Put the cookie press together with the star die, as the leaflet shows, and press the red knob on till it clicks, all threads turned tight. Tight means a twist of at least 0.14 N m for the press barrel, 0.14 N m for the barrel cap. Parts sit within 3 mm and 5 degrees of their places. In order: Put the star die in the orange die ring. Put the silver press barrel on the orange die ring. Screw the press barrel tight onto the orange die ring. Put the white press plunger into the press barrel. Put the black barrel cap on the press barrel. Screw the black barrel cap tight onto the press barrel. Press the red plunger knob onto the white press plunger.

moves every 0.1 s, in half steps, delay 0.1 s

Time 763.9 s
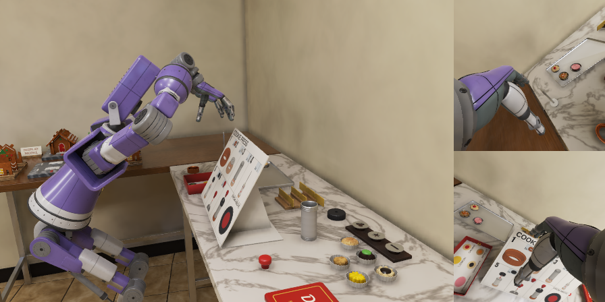C515 R489562582500600500599500512096t515488623i521606624m504606625r487607622e445555519 L478581699500600499401500487096t515512623i521394624m504394625r487393622e403577728

hold
R500496500 L500496500
R499488499e506496503 L500488500e509500498
R497476500e508488506 L499476499e512494495
R499466501e505478506 L499466499e510482496
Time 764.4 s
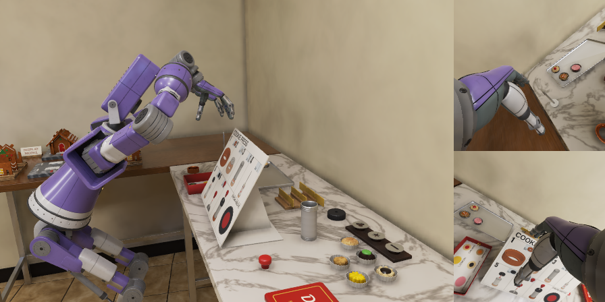C515 R489558582500600500599500513096t515488623i521606624m504606625r487607622e446553519 L478577699500600499401500488096t515512623i521394624m504394625r487393622e404576728

R500458500e503468506 L499458501e510474493
R500450500e500462508 L499448501e512468492
R500448500e501462510 L500448500501500499500e513468491
R500452500499500499500e500462508 L500450500e512468492
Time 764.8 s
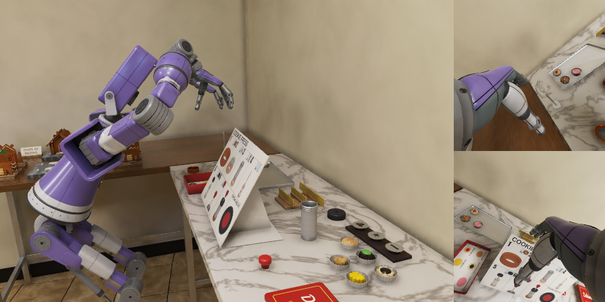C515 R488547582500600500599500513096t515488623i521606624m504606625r487607622e446545522 L478566699501600500401501487096t515512623i521394624m504394625r487393622e407569726

R500458500e497464503 L500460500500500500500e506468495
R499460501e497464503 L500462500e503466494
R499458501e497462503 L500458500e503464494
R499458499501500499500e496462501 L500458500e503464494
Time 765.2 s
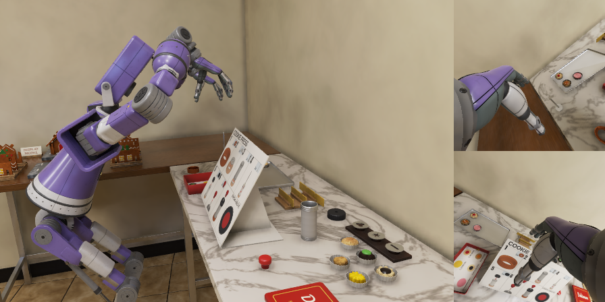C515 R488538582501600500599499513096t515488623i521606624m504606625r487607622e446537523 L478556699500600500401500488096t515512623i521394624m504394625r487393622e408562724

R500460500e496462501 L500460500e503466494
R500458500e494460503 L499458499e502464496
R500460500e494462503 L499460499e500464494
R499464499e496464501 L500464500e500468494
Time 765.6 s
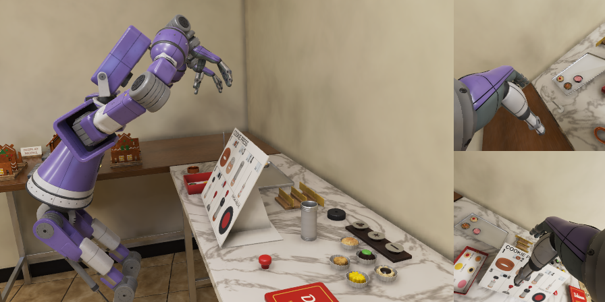C515 R488530582501600500599499513096t515488623i521606624m504606625r487607622e444529523 L478549699500600500401500487096t515512623i521394624m504394625r487393622e409554723

R499458499e493458501 L500458500e500462494
R500460500e491458502 L500458500e497462494
R499462501e493462504 L500462500e497466494
R500466500e493464501 L500466500e497470494
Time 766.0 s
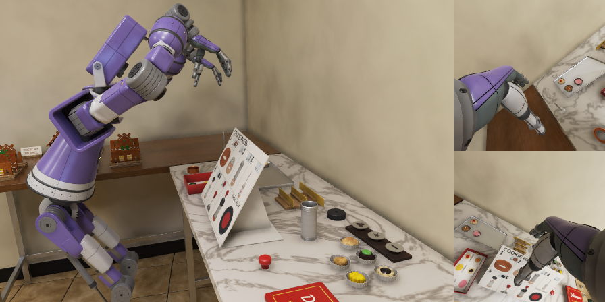C515 R488520582501600500599499513096t515488623i521606624m504606625r487607622e443520523 L478539699500600500401500488096t515512623i521394624m504394625r487393622e409546722

R500462500e490460501 L500462500e496466493
R501466499e490460501 L500466500e496466493
R503468500e489462502 L503468500e495468491
R504482502499500501500e489470499 L503482500e492474491
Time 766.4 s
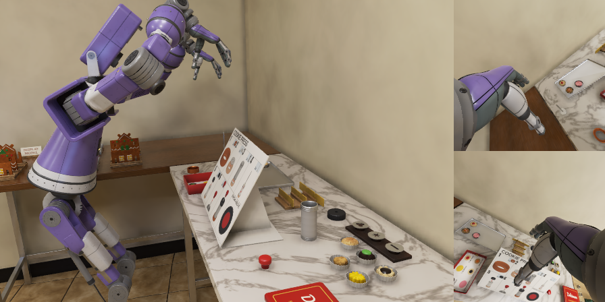C515 R488513582501600500599499513096t515488623i521606624m504606625r487607622e441511524 L478532699500600500401500487096t515512623i521394624m504394625r487393622e408538720

R504494502e492482500 L503494500e496488493
R504504502 L504504502499500501500e502502496
R503508500500500503500
R500494500
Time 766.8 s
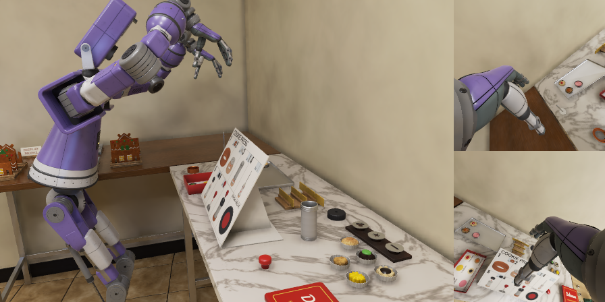C515 R489514582499600500599501513096t515488623i521606624m504606625r487607622e440510524 L479532699499600499401499488096t515512623i521394624m504394625r487393622e408537719

hold
hold
B501499499
B505497494
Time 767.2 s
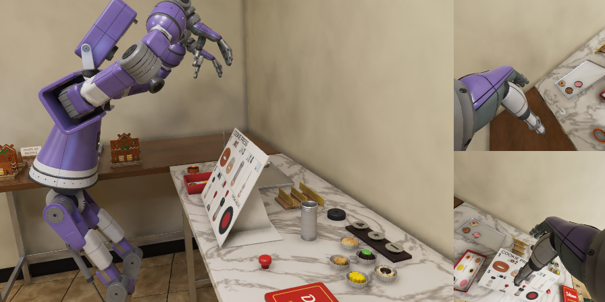C515 R489513582500600500599500513096t515488623i521606624m504606625r487607622e440509524 L479532699500600499401500488096t515512623i521394624m504394625r487393622e408537719

B510494485
B517489475
L504500496 B523485467
B528481459
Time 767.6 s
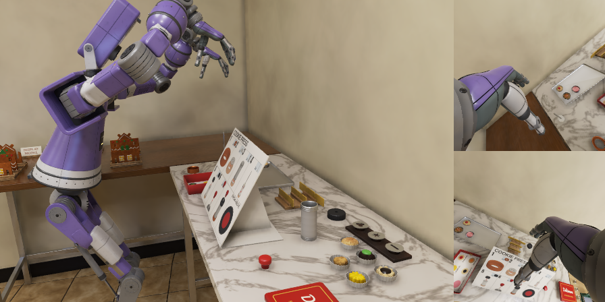C515 R494513570500600500600500506096t515488623i521606624m504606625r487607622e441509515 L491532687500600499400500494096t515512623i521394624m504394625r487393622e423537712

B533477452
B538474444
B542471439
B545468434
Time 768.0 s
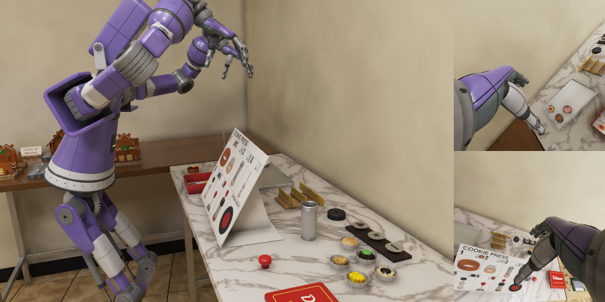C515 R504513539500600500599500489096t515488623i521606624m504606625r487607622e443509493 L521532655500600499401500511096t515512623i521394624m504394625r487393622e457537690

B547466430
B549465426
B552463422
B554461419
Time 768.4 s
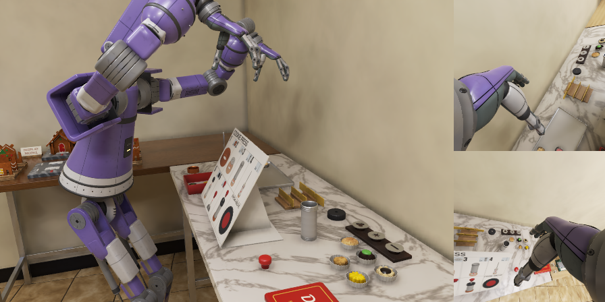C515 R508513488500600500593500464096t515488623i521606624m504606625r487607622e438509463 L554532596499600499407500536096t515512623i521394624m504394625r487393622e497537652

B553461420
B555460419
B553462422
B552462422
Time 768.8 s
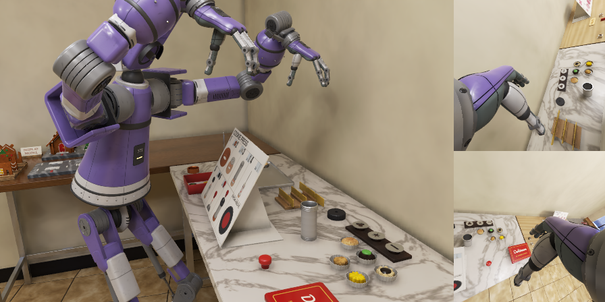C515 R500513440500600500582500442096t515488623i521606624m504606625r487607622e426509433 L571532533499600500418499558096t515512623i521394624m504394625r487393622e529537602

B550463424
B548465428
B545469434
B541471439
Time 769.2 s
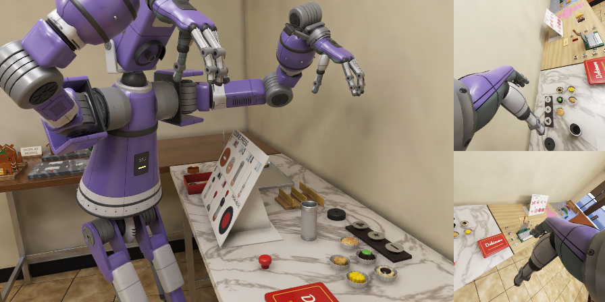C515 R485513404500600500569500428096t515488623i521606624m504606625r487607622e409509409 L573532482499600500431499572096t515512623i521394624m504394625r487393622e547537551

B537475446
B532478453
B527482460
B521486469
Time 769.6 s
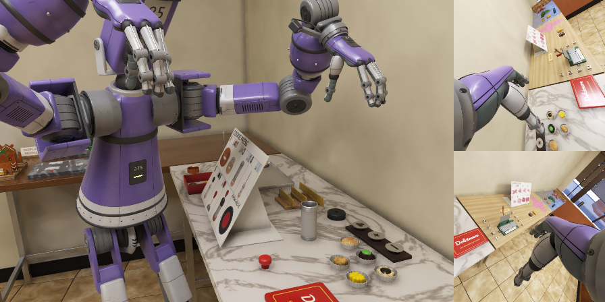C515 R468513377500600500557500418096t515488623i521606624m504606625r487607622e395509396 L567532440499600500443499582096t515512623i521394624m504394625r487393622e552537516

B516490477
B510494486
hold
hold
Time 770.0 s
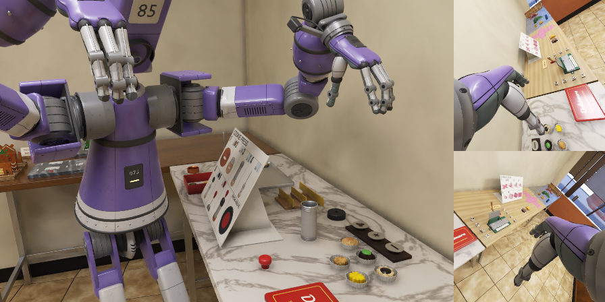C515 R464513372500600500554500416096t515488623i521606624m504606625r487607622e390509392 L565532432499600500446499584096t515512623i521394624m504394625r487393622e553537504

hold
hold
hold
hold
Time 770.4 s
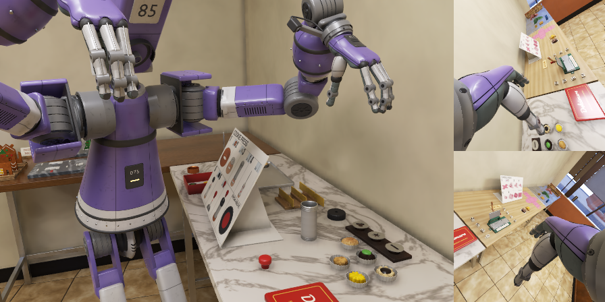C515 R464513373500600500554500416096t515488623i521606624m504606625r487607622e390509392 L565532432499600500446500584096t515512623i521394624m504394625r487393622e553537505

hold
hold
hold
Li499500500m500507500r500502500
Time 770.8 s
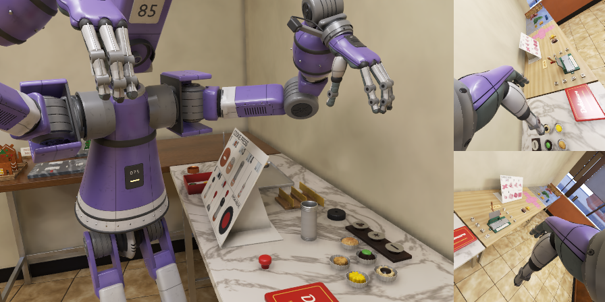C515 R464513373500600500554500416096t515488623i521606624m504606625r487607622e390509392 L565532432499600500446500584096t515512623i521394624m504394625r487393622e553537504

Li497500500m500533494r500520501
Li495500500m501555473r501551487
Lm502550457r502562457
Li497500500m502527461r502541448
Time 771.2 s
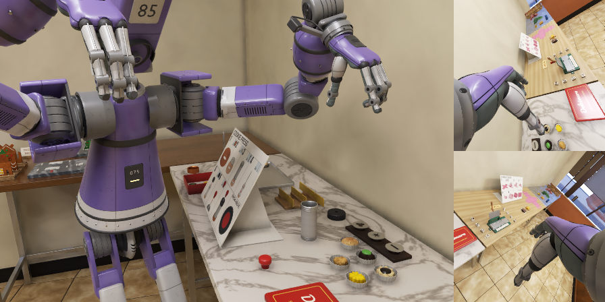C515 R464513373500600500554500416096t515488623i521606624m504606625r487607622e390509392 L565532432499600500446500584075t515512623i517396624m505449599r488447606e553537504

hold
Lm500502493r501501484
Lm500500495
L501504501t500498501i500507502r500500497
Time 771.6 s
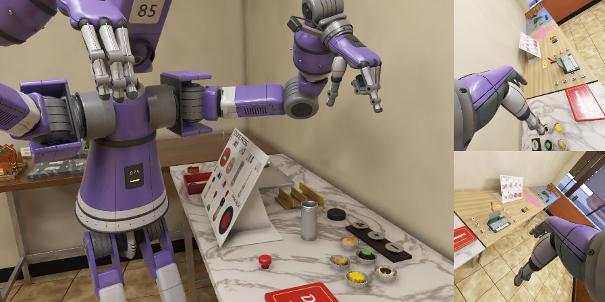C515 R464513373500600500554500416096t515488623i521606624m504606625r487607622e390509392 L565532432499600500446500584072t515512623i515395624m506457576r490460567e553537504

L507518510500498500500t500492501i500512501e503504524
L514536522500496500500t500488501i500515498e505508550
L524558535500494500500t500487501i500511494e504522567
L532576544500492500500i500511487e500532578
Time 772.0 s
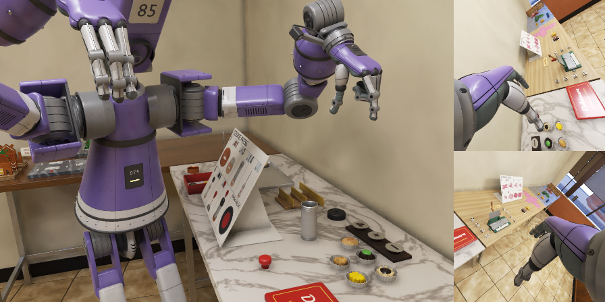C515 R464513373500600500554500416096t515488623i521606624m504606625r487607622e390509392 L568539437499600500444500583052t515501626i515412622m506456575r490460566e554540514

L536586549500492500500i500505493e496530588
L537588553500492500500t500499497i500504492e490526587
L537590553500490500500t500495493i500502495
L537592553500490500500t500490486
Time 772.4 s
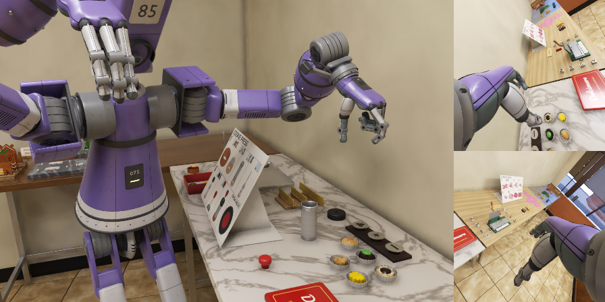C515 R464513373500600500554500416096t515488623i521606624m504606625r487607622e390509392 L576559448499600500438500579042t516495623i515420611m506456575r490460566e552545533

L536590551500492500500t500488492i500504500m500500499
L537592553500492500500t501482499i502514496m500500497r500499498
L536590551500490500500t499502500i500499500m500501500r500499500
L537592553500490500500t500500495i500499499m500500501
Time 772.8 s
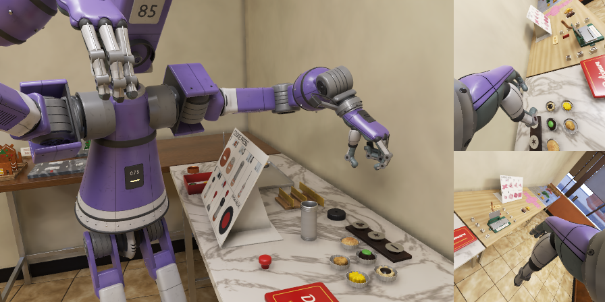C515 R464513373500600500554500416096t515488623i521606624m504606625r487607622e390509392 L584579459499600500433499574022t516479616i517428608m506457573r490459565e547541549

L537590553500492500500t500507493i499492502r500500501
L538592554500490500500t500503495
L538590552499490499500i500497500
L537590550499490499500
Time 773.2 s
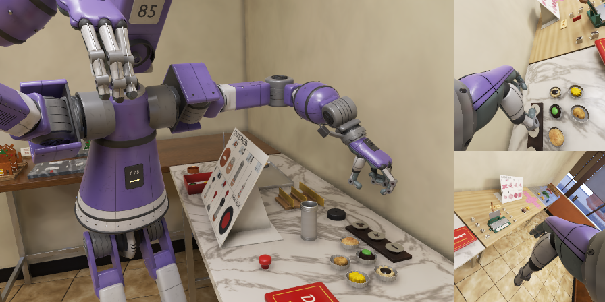C515 R464513373500600500554500416096t515488623i521606624m504606625r487607622e390509392 L594602472500600500427500569033t516486609i516421610m506456574r490459566e544537554

L536590551500490500500
L537592553501492499500
L534586547501492499500
L530576543500492500500
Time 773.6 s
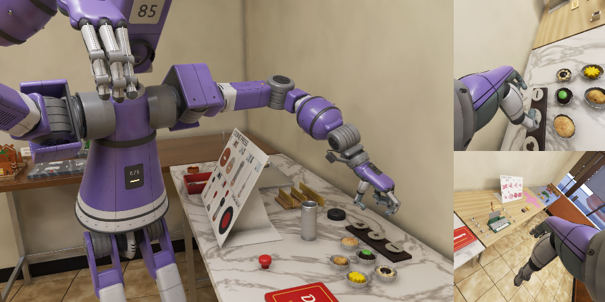C515 R464513373500600500554500416096t515488623i521606624m504606625r487607622e390509392 L602621483500600500423499563033t515486609i516420609m506456574r490459566e544540554

L522558534500494500500
L516540523500496497500
L509522513
L504508504500498500500
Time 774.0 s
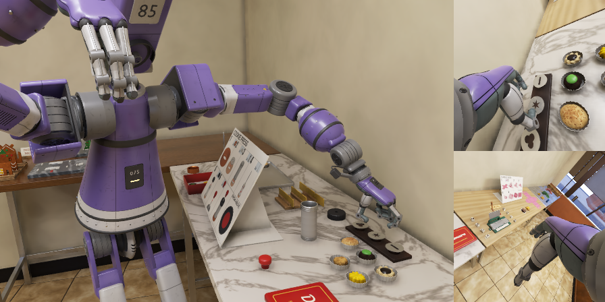C515 R464513373500600500554500416096t515488623i521606624m504606625r487607622e390509392 L605629487500600500421500562033t515486609i516420609m506456574r490459566e545543553

hold
hold
L500500500
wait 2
L497518500
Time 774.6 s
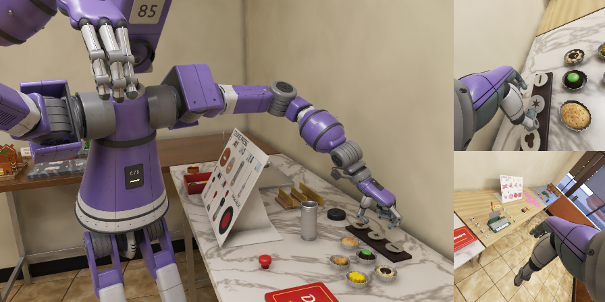C515 R464513373500600500554500416096t515488623i521606624m504606625r487607622e390509392 L605629488500600500421500561033t515486609i516420609m506456574r490459566e545543552

L494534500
L496538498
L499532499
L500520500
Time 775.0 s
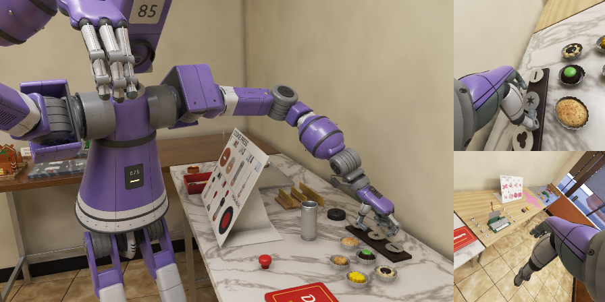C515 R464513373500600500554500416096t515488623i521606624m504606625r487607622e390509392 L604637487500600500421500561033t515486609i516420609m506456574r490459566e545547551

L499510501
hold
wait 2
Lt501495497i501505498
hold
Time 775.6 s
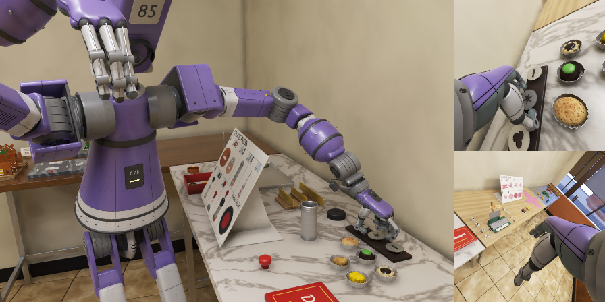C515 R464513373500600500554500416096t515488623i521606624m504606625r487607622e390509392 L604637487500600500421500561033t516486609i516420609m506456574r490459566e545548551

hold
Lt500495500i500505500
hold
Lt500501500i500501500
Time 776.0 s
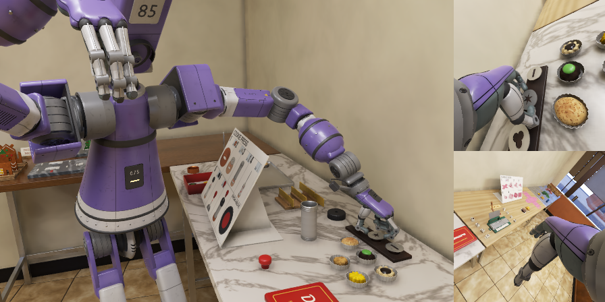C515 R464513373500600500554500416096t515488623i521606624m504606625r487607622e390509392 L604637487500600500421500561025t516481607i516426608m506456574r490459566e545548551

Lt500498499i500503499m500500498r500500498
Lm500500497r500500497
Lt500497499m500500497r500500497
Lm500500497r500500497
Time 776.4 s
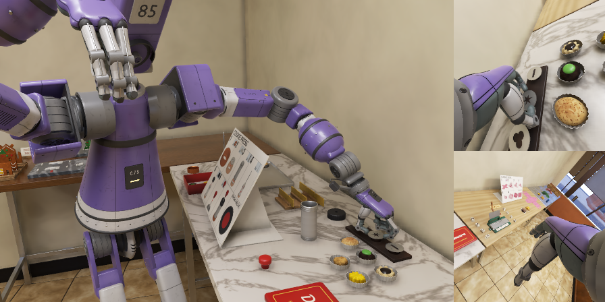C515 R464513373500600500554500416096t515488623i521606624m504606625r487607622e390509392 L604637487500600500421500561024t516481607i516426608m506456572r490459564e545548551

Lm500500497r500500497
Li501504499m500500497
Lm500500497r500499498
L497490497
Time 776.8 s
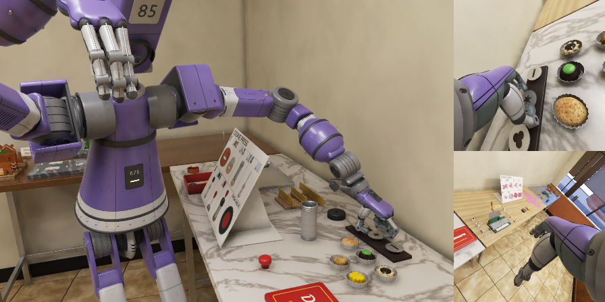C515 R464513373500600500554500416096t515488623i521606624m504606625r487607622e390509392 L604637487500600500421500561024t516480606i516426608m506456568r490459560e545548551

L489470494
L474448486
L453432475
L437426466
